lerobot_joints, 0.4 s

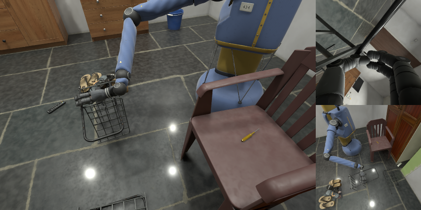R joints 58 62 -89 85 16 -75 61, 903 -756 419, 55 -79 -27, 63 19 75, 0, tips 0 -7 158, 15 6 160, -15 6 159. Torso joints 278. Camera 1306 -8 1090, -62 -34 -71, -46 89 -2
{"j1.pos": 57.9, "j2.pos": 61.7, "j3.pos": -88.7, "j4.pos": 84.6, "j5.pos": 15.7, "j6.pos": -75.0, "j7.pos": 60.8, "grip.pos": 0, "thumb_x.pos": 0.0, "thumb_y.pos": -7.0, "thumb_z.pos": 158.2, "index_x.pos": 15.2, "index_y.pos": 5.9, "index_z.pos": 159.7, "middle_x.pos": -15.2, "middle_y.pos": 6.0, "middle_z.pos": 159.5, "t1.pos": 277.8}

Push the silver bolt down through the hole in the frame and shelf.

{"j1.pos": 57.7, "j2.pos": 61.6, "j3.pos": -88.8, "j4.pos": 84.2, "j5.pos": 15.8, "j6.pos": -74.7, "j7.pos": 60.9, "grip.pos": 0, "thumb_x.pos": 0.0, "thumb_y.pos": -7.1, "thumb_z.pos": 157.3, "index_x.pos": 15.2, "index_y.pos": 5.5, "index_z.pos": 158.8, "middle_x.pos": -15.2, "middle_y.pos": 4.5, "middle_z.pos": 159.6, "t1.pos": 277.8}
